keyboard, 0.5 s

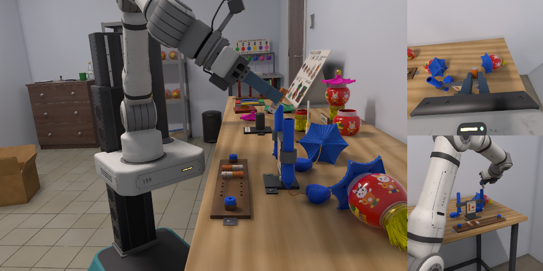R 123 81 572, 79 61 -8, -10 1 -99, 13. Base. Camera 287, -2 25 97, 100 6 0

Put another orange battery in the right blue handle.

> d22 f3 s7 k1 l10 x13
